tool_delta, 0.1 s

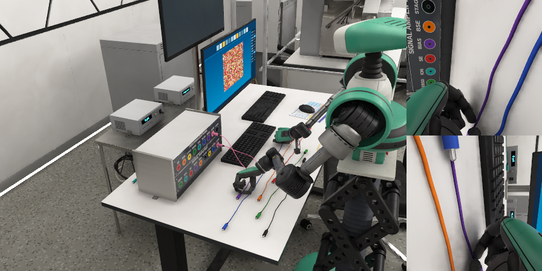R 364 1031 1758, 20 72 66, -96 0 28, 0, tips 18 40 104, 19 55 105, 7 44 68, -10 40 61, -21 40 55. L 104 1030 1326, -34 73 -60, 87 0 -49, 0, tips 17 -35 106, 18 -57 108, 7 -44 74, -10 -40 66, -21 -39 60. Base. Camera 1031, -3 48 88, 100 6 0

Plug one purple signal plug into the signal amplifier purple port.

R500500501500500500500t501503499i500497500m500500497r500501497l500500499 L501501502500500500499t500498500i500505500m500500500r500500500l500500500 B500500500
